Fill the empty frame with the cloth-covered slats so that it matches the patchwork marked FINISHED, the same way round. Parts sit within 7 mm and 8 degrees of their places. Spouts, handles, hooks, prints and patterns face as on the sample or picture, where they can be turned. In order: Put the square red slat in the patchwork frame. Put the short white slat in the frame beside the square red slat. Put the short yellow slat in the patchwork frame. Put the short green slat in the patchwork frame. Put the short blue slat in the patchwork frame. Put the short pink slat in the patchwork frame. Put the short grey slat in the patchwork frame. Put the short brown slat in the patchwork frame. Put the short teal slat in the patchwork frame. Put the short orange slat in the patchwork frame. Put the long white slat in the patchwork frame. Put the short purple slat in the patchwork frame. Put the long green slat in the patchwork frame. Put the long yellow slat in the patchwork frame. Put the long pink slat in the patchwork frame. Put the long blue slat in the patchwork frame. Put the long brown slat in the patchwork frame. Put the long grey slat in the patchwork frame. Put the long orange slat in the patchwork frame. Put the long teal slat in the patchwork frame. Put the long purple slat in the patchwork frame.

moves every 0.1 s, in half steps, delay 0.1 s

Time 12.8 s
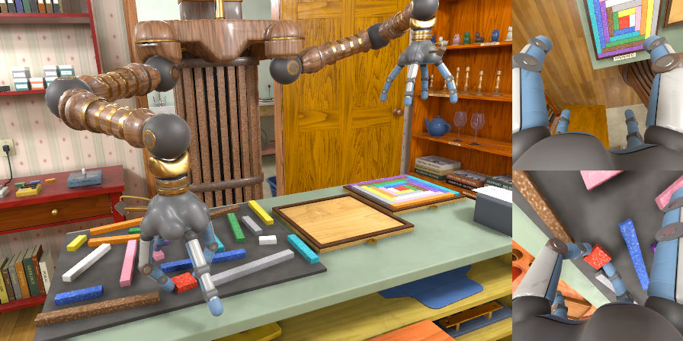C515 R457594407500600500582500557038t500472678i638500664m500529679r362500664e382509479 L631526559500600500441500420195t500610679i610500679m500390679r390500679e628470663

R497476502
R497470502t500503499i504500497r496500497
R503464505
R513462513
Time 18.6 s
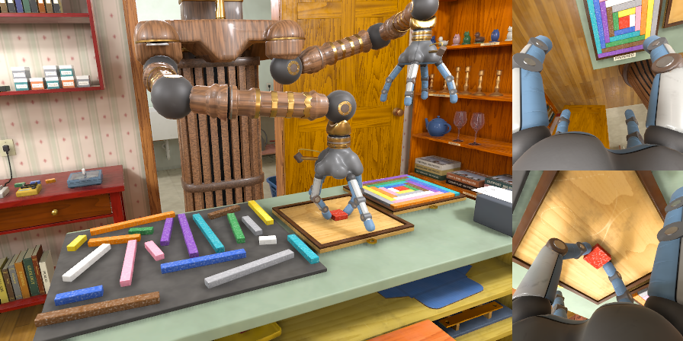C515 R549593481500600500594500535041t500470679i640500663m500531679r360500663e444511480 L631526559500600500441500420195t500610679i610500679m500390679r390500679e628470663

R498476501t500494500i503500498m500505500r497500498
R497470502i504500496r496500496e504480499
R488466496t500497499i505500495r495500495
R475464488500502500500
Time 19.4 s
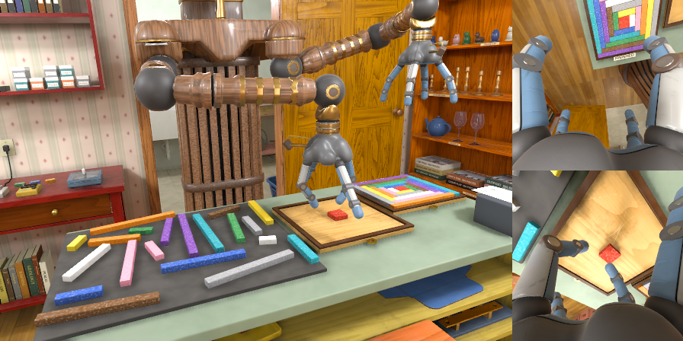C515 R539582475500600500595500531052t500464678i644500659m500536679r356500659e436505477 L631526559500600500441500420195t500610679i610500679m500390679r390500679e628470663

R417498452500512500500e428500490
R414500452500512500500e428502493
R417504452501512502500e430502496
R421506454501512502500e437504499
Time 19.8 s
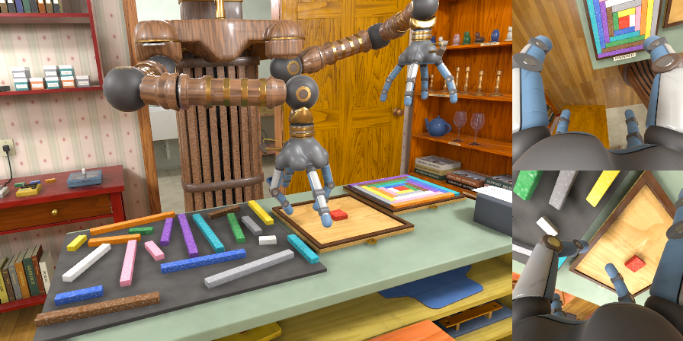C515 R521582464501600500598499522052t500464678i646500658m500536679r354500658e419505474 L631526559500600500441500420195t500610679i610500679m500390679r390500679e628470663

R427508460500512500500e445508501
R435512464498512501500e453510502
R445514469498512501500e463508503
R454512475500510500500e471508503
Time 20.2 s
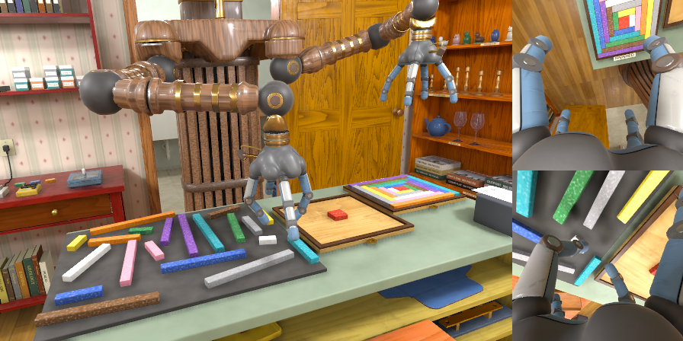C515 R507585455501600500599499513052t500464678i646500658m500536679r354500658e404506474 L631526559500600500441500420195t500610679i610500679m500390679r390500679e628470663

R465510480501508502500e482508502
R474508486e491504501
R483506492500504500500
R491502497
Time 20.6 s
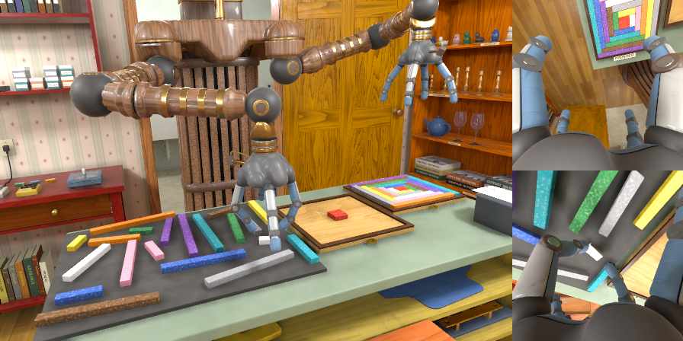C515 R500587451500600500600500508052t500464678i646500658m500536679r354500658e399507475 L631526559500600500441500420195t500610679i610500679m500390679r390500679e628470663

R494500499
hold
hold
hold
R499504496498502501500
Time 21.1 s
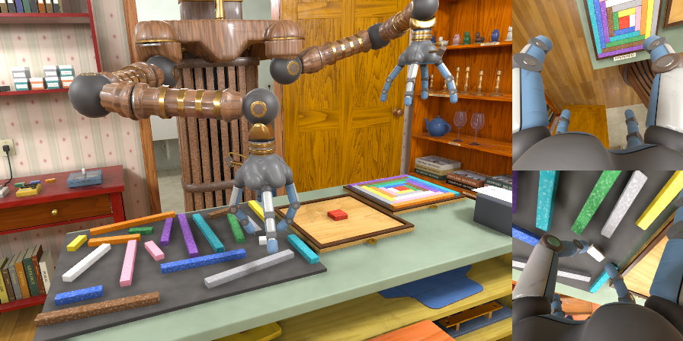C515 R499587450500600500600500507052t500464678i646500658m500536679r354500658e398508475 L631526559500600500441500420195t500610679i610500679m500390679r390500679e628470663

R502512492498504501500
R501518494500504500500
R499520498
R498516501
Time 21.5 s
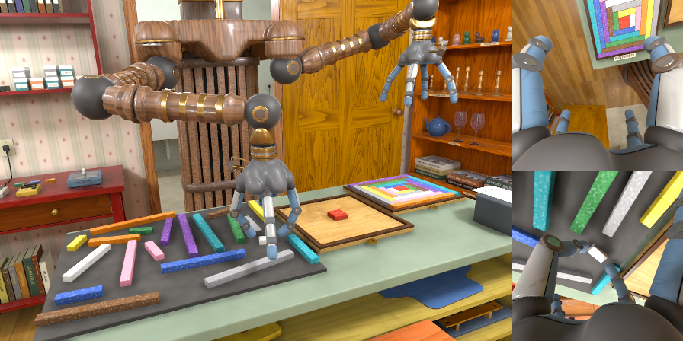C515 R500591449500600500600500505052t500464678i646500658m500536679r354500658e399509475 L631526559500600500441500420195t500610679i610500679m500390679r390500679e628470663

R498512501
R498508501
R497504502
hold
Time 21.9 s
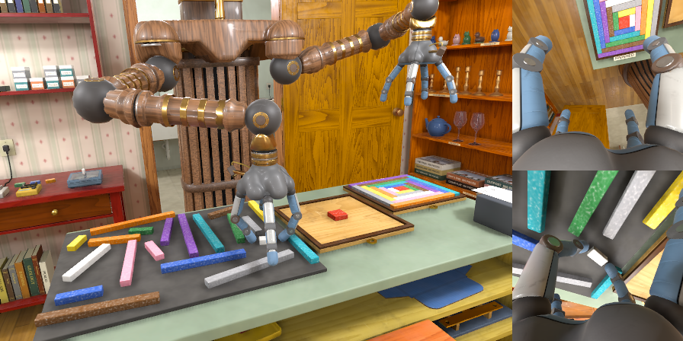C515 R500593449500600500600500505052t500464678i646500658m500535678r354500658e399511475 L631526559500600500441500420195t500610679i610500679m500390679r390500679e628470663

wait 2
Rt500505500m500495500
Rt500510500m500490500
R498500501t500501500i499500501m500497499r501500501
Rt500501500i495500504m500496499r505500504
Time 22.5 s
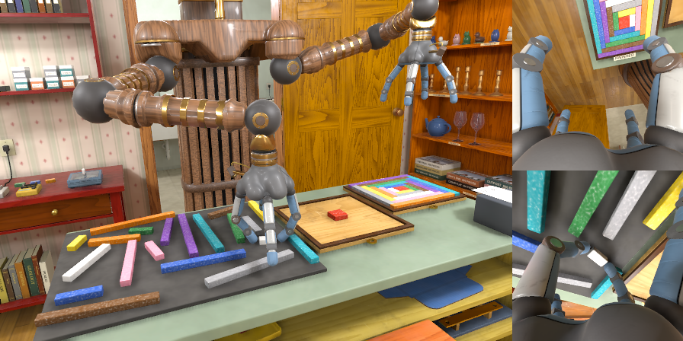C515 R500593449500600500600500505043t500469679i646500658m500531679r354500658e399511475 L631526559500600500441500420195t500610679i610500679m500390679r390500679e628470663

Rt500501500i500500501r500500501
Rt500504499i497500502m500497499r503500502
Ri496500503r504500503
Ri495500504r505500504
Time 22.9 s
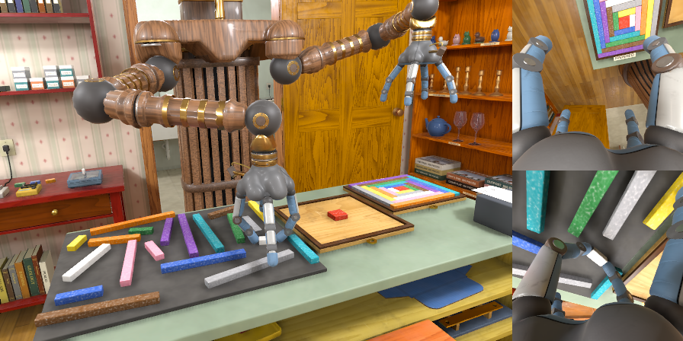C515 R500594449500600500600500505038t500470678i642500660m500528678r358500660e399511475 L631526559500600500441500420195t500610679i610500679m500390679r390500679e628470663

R497494502i496500503r504500503
R497486502i496500503r504500503
R497476499i497500503
R498468501r502500502e503480498
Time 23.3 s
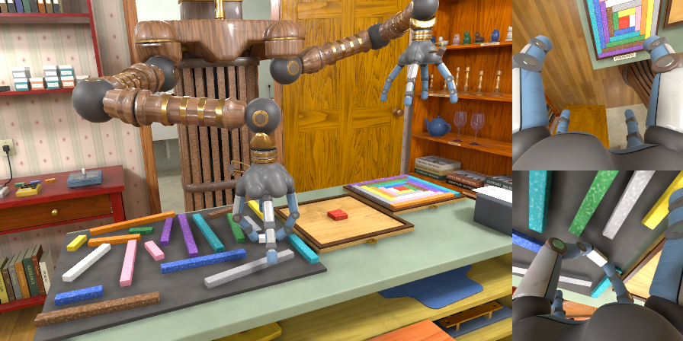C515 R500592449500600500600500505038t500471678i637500664m500529678r363500664e399511475 L631526559500600500441500420195t500610679i610500679m500390679r390500679e628470663

R501464504500502500500
R507464507500506500500
R513468513500512500500
R521476517500518500500t500501500i501500499m500497500
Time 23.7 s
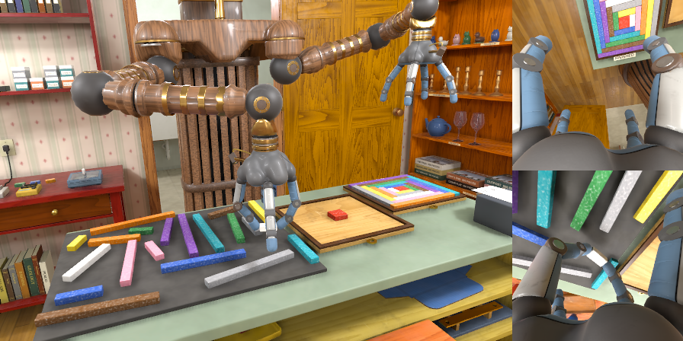C515 R501584450500600500600500501038t500471678i636500666m500529678r364500666e399506475 L631526559500600500441500420195t500610679i610500679m500390679r390500679e628470663

R529484521500526500500
R535490527500532500500e537496497
R540494531500534500500t500502499i499500501r501500500e539496498
R541498533499534498500e542502498
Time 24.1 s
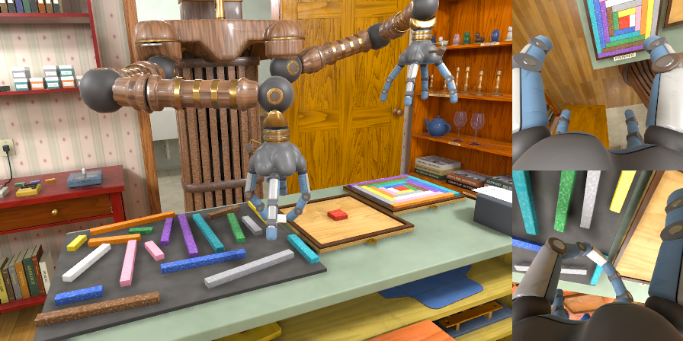C515 R508581455499600500598500480038t500470679i637500665m500528679r364500666e405505474 L631526559500600500441500420195t500610679i610500679m500390679r390500679e628470663

R542498534501534497500e545506499
R541498533502534499500i501500499m500497498
R541498533500534500500
R544500533499534498500
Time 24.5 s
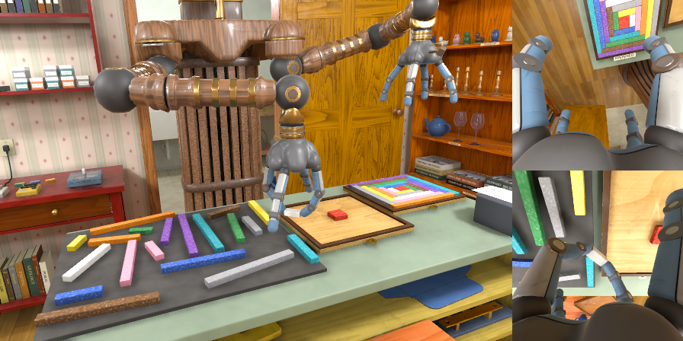C515 R518581462500600500589500455038t500470679i636500666m500528678r365500666e413505474 L631526559500600500441500420195t500610679i610500679m500390679r390500679e628470663

R543500531499534498500i499500500m500497499
R541500533502534499500e548502504
R541502533502536499500
R540504531499536498500
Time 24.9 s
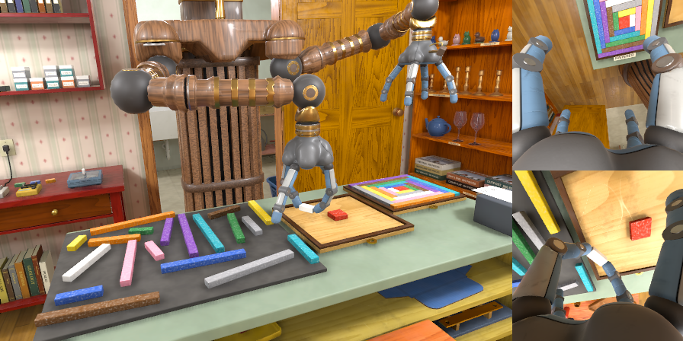C515 R528582469500600500574500433038t500470679i635500666m500528678r365500666e422506475 L631526559500600500441500420195t500610679i610500679m500390679r390500679e628470663

R536508529499534498500
R533508524499534498500
R526510521500532500500
R523510520502530499500e533508506
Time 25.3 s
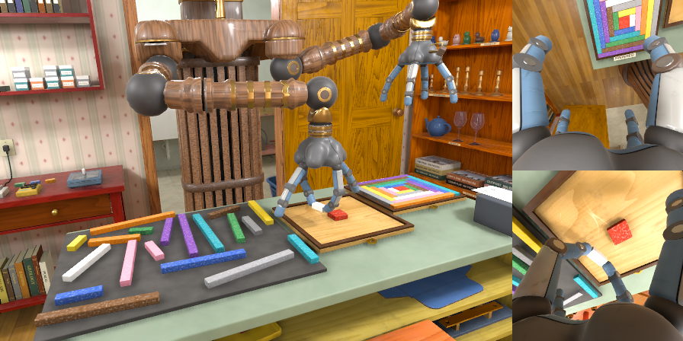C515 R536584474500600499554500416038t500470679i635500666m500528678r365500666e431508476 L631526559500600500441500420195t500610679i610500679m500390679r390500679e628470663

R518510517501524497500
R512508511499518498500
R506506508500512500500
R503502505500506500500
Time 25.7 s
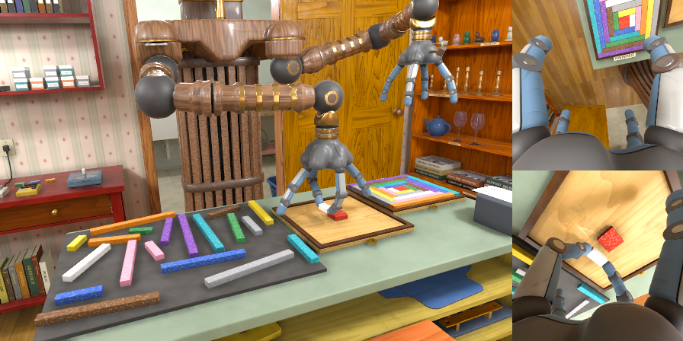C515 R540586477500600500538500408038t500470679i635500666m500528678r365500666e435510477 L631526559500600500441500420195t500610679i610500679m500390679r390500679e628470663

R499500503499502498500
R498500501499502498500
hold
hold
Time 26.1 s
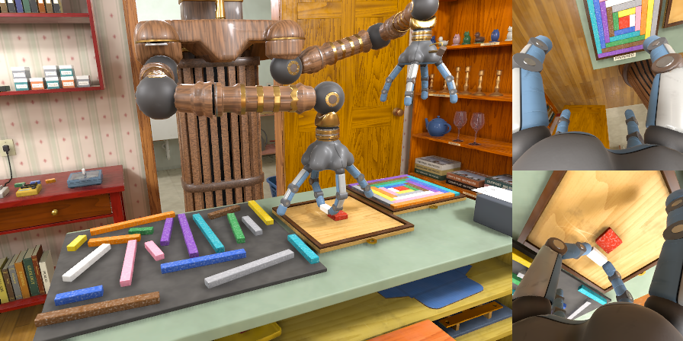C515 R541587477500600500536499407038t500470679i635500666m500528678r365500666e436511477 L631526559500600500441500420195t500610679i610500679m500390679r390500679e628470663

hold
R496506501
R496514501501500502500
R497518499
R498518501
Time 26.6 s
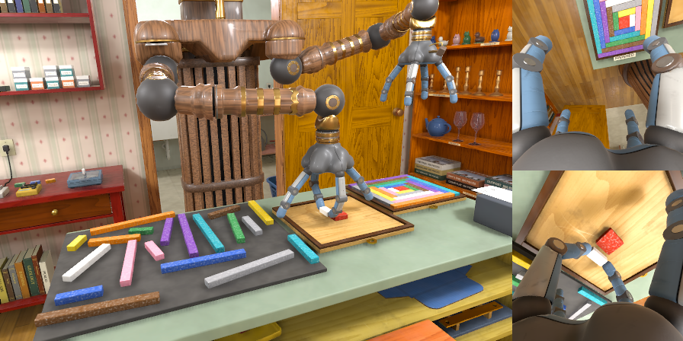C515 R541589477500600500536500407038t500470679i635500666m500528678r365500666e436512477 L631526559500600500441500420195t500610679i610500679m500390679r390500679e628470663

R499514503
R499508503
R501504502
R501502502
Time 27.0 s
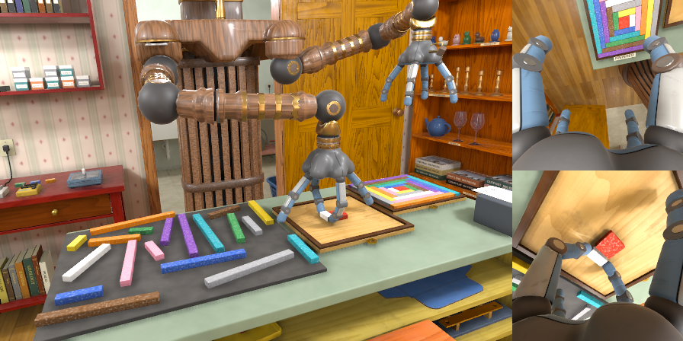C515 R541592477500600500536500407038t500470679i635500666m500528678r365500666e437514478 L631526559500600500441500420195t500610679i610500679m500390679r390500679e628470663

hold
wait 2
R497498502t500501500m500498499
Rt500499500m500499500
R498500501m500501500
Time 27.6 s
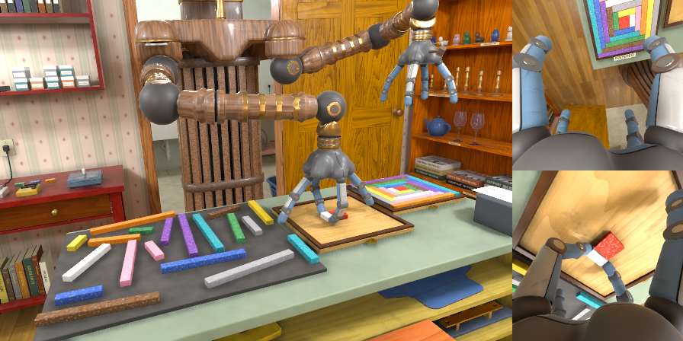C515 R541592477500600500536500407038t500470679i635500666m500528678r365500666e437514478 L631526559500600500441500420195t500610679i610500679m500390679r390500679e628470663

R498500501t500498500m500502500
R498494501t500498500m500503500
R497486502t500497500m500504500
R497476502t500492500i505500496m500509500r495500496e502484499
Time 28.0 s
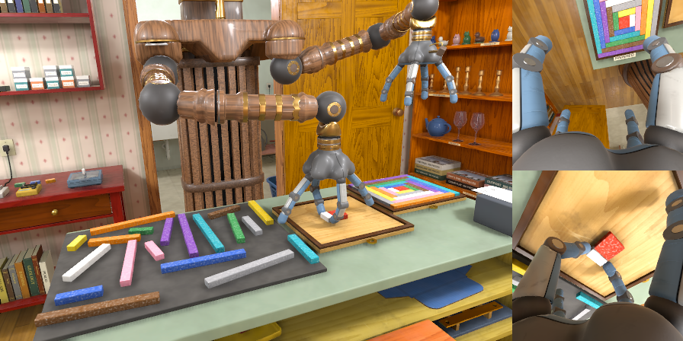C515 R542592477500600500536500407042t500468679i635500666m500530678r365500666e437514478 L631526559500600500441500420195t500610679i610500679m500390679r390500679e628470663

R496470501t500488500i508500494m500513500r492500494e506480498
R486464500t500491500i508500494e495480496
R470464498500502500500i506500496r495500496
R448470494500504500500r496500497
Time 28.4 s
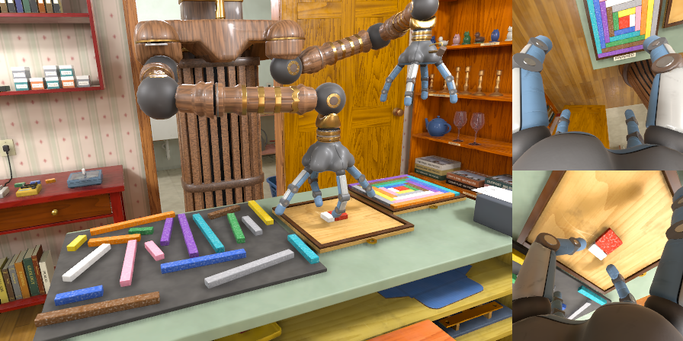C515 R541586477500600500536500407065t500457679i642500660m500541678r359500661e436510477 L631526559500600500441500420195t500610679i610500679m500390679r390500679e628470663

R430480492500504500500i501500499
R413488489500506500500e426494490
R400492488501506502500i501500499r499500499e411496493
R393496488501506502500e404500497
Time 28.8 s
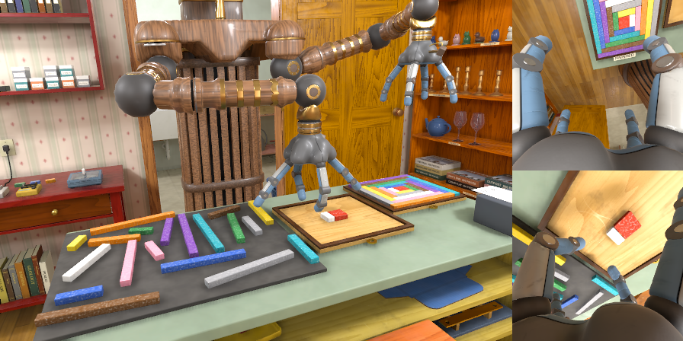C515 R526582475500600499533499405068t500456679i645500658m500544678r355500658e422508475 L631526559500600500441500420195t500610679i610500679m500390679r390500679e628470663

R390498487501506502500e400502502
R389500486501508502500e399504508
R389500486501508502500e398504513
R389500486501506502500e399496518
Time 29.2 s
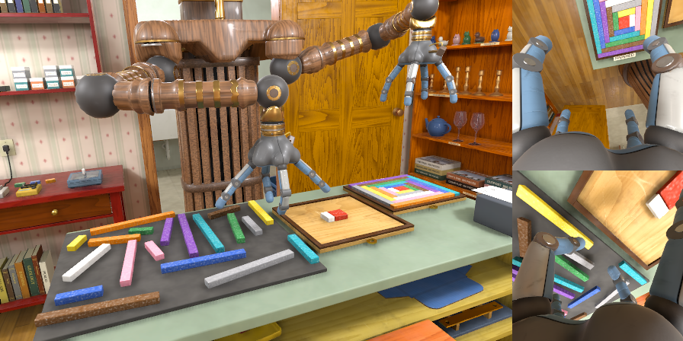C515 R503581472500600499528499404068t500456679i646500657m500544678r354500657e398508475 L631526559500600500441500420195t500610679i610500679m500390679r390500679e628470663

R389500486501506502500e402498523
R389498486501508502500e399500529
R389498486500508500500e403496534
R390498487500506500500
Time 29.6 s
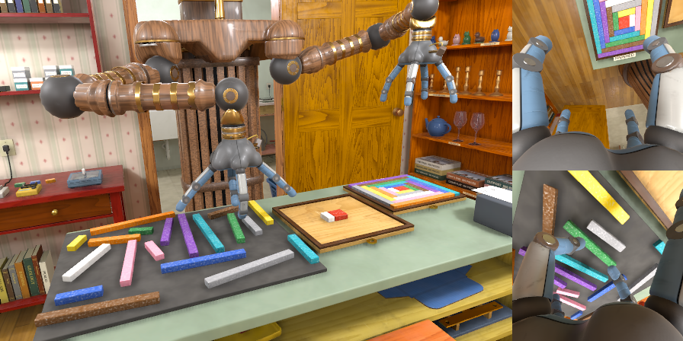C515 R479581469500600500523500403068t500456679i646500657m500544678r354500657e375508481 L631526559500600500441500420195t500610679i610500679m500390679r390500679e628470663

R390500487501506502500
R389498486501508502500e416498547
R389500486501508502500e418492550
R389500486501506502500e419492555
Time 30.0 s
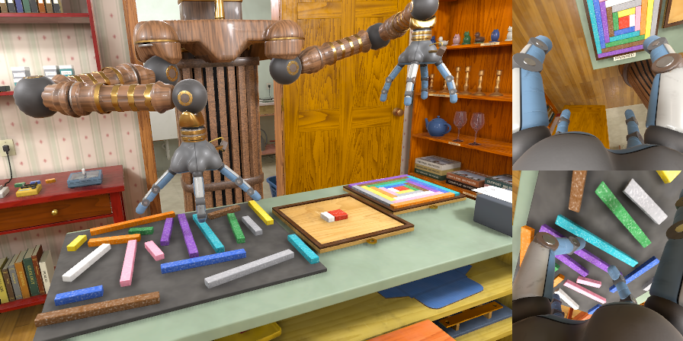C515 R455581465500600500518500402068t500456679i646500657m500544678r354500657e353508491 L631526559500600500441500420195t500610679i610500679m500390679r390500679e628470663

R390500487501506502500e425498557
R389498486500506500500e426492562
R389500486500506500500
R390500487501508502500
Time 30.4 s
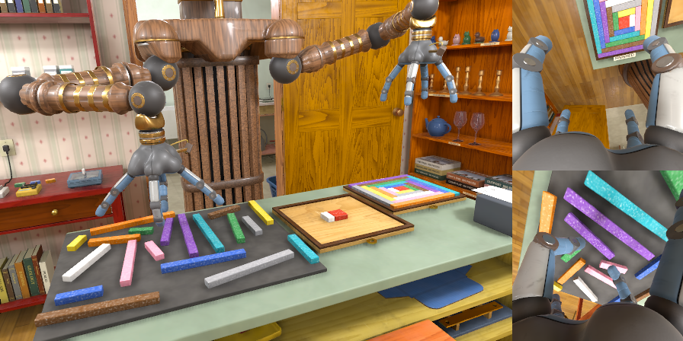C515 R431581462501600500513500401068t500456679i646500657m500544678r354500657e335506504 L631526559500600500441500420195t500610679i610500679m500390679r390500679e628470663

R392500486499508503500e446494560
R393506488498508501500e450494562
R398508489500508500500e457498558
R408510489500506500500e466500550
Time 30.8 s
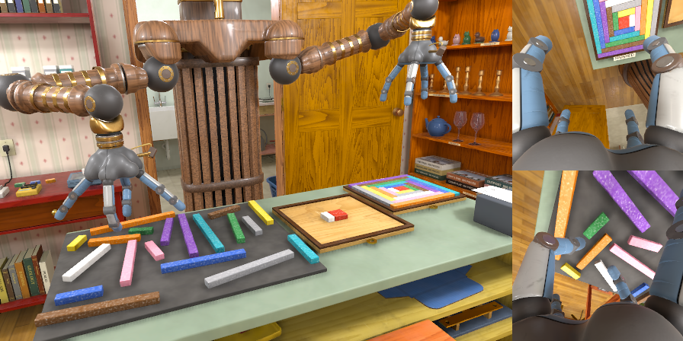C515 R407582459500600500508500400068t500456679i646500657m500544678r354500657e322505519 L630526559500600500441500420195t500610679i610500679m500390679r390500679e628470662

R418512490499506503500
R432512493499506503500
R445514494500506500500
R458510495500504500500
